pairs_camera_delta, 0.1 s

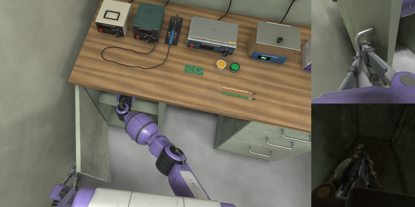R -142 -158 1230, 2 -80 59, 98 12 13, 9. L -342 278 1032, 24 -77 59, 97 24 -9, 9. Camera 1244, 0 -38 -93

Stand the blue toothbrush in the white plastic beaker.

R: position x=+0 y=+0 z=+1 rotation rx=+0.0 ry=+0.1 rz=+0.0 grip=+17 | L: position x=+0 y=+0 z=+0 rotation rx=+0.1 ry=-0.3 rz=+0.1 grip=-9
